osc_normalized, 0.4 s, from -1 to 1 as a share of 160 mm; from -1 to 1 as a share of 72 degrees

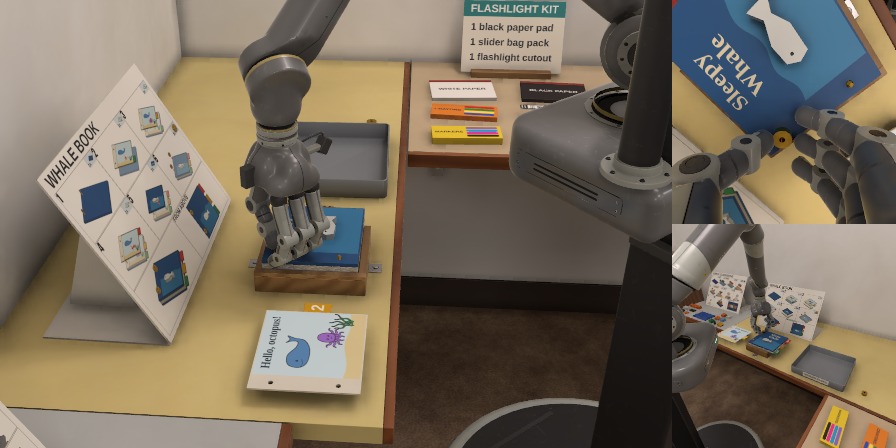R 338 446 79, 0 0 -100, -100 -10 0, 20, tips 0 -23 175, 30 20 177, 0 21 178, -30 20 177. Base. Camera -636 1039 804, 69 -50 -52, -59 -81 -1

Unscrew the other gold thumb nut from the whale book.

[0.002, 0.006, 0.007, -0.004, 0.005, -0.667, 0.74, 0.000, 0.000, 0.000, 0.000, 0.000, 0.000, 0.000, 0.000, 0.000, 0.000, 0.000, 0.000, 0.000, 0.000, 0.000]
